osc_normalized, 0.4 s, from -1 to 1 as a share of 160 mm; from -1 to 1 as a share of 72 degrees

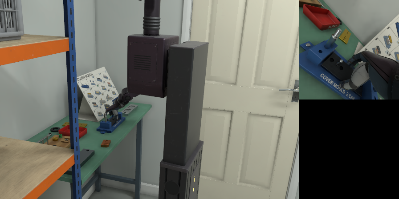R 442 -372 29, 1 -5 -100, 99 11 1, 46, tips 12 8 105, 20 66 106, 5 67 106, -8 36 47, -18 35 43. Base. Camera -370 1015 663, 36 -88 -30, -92 -39 4

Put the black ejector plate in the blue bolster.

[0.002, 0.000, -0.003, 0.000, 0.000, 0.000, -0.62, 0.000, -0.067, 0.000, 0.002, 0.080, 0.001, 0.001, 0.077, 0.003, 0.001, 0.001, 0.022, -0.002, -0.003, 0.015, 0.000, 0.000, 0.000]
